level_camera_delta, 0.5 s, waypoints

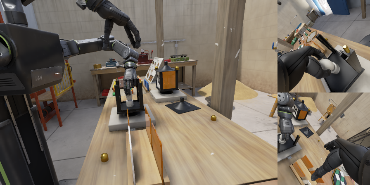R -54 -25 450, 0 100 0, 91 0 41, 81, tips 13 -10 103, 18 89 104, 3 90 105, -11 90 102, -24 88 86. L -66 187 681, 1 100 2, 9 -2 100, 33, tips 13 -18 104, 20 -64 106, 5 -65 106, -9 -35 47, -18 -35 42. Base. Camera 339, -2 28 96, 100 8 0

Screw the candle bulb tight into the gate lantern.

R501501500500500500500t500500500 L498498498498391501510t500507500i500497499m501497499r500501507l500502504 B500500500
